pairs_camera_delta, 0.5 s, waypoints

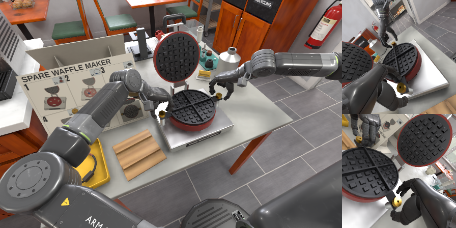R 218 -87 716, 0 64 77, -77 -50 41, 46, tips 15 16 124, 23 77 125, 6 77 125, -10 40 66, -21 39 60. L -37 -5 646, 0 64 77, -84 42 -35, 46, tips 15 -16 124, 23 -78 126, 6 -77 125, -10 -40 66, -21 -39 59. Base. Camera 1394, 0 -64 -77

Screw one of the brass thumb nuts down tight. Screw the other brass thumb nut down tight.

R: position x=+40 y=-31 z=-52 grip=+1 index index_x=+0 index_y=+1 index_z=+0 middle middle_x=+0 middle_y=+0 middle_z=+0 little little_x=+0 little_y=+0 little_z=+0 | L: position x=-20 y=-15 z=-65 rotation rx=+0.0 ry=+0.0 rz=-0.3 grip=-1 thumb thumb_x=+0 thumb_y=+0 thumb_z=+0 index index_x=+0 index_y=+0 index_z=+0 middle middle_x=+0 middle_y=+0 middle_z=+0 ring ring_x=+0 ring_y=+0 ring_z=+0 little little_x=+0 little_y=+0 little_z=+0 | base forward=+0 left=+0 turn_left=+0.0
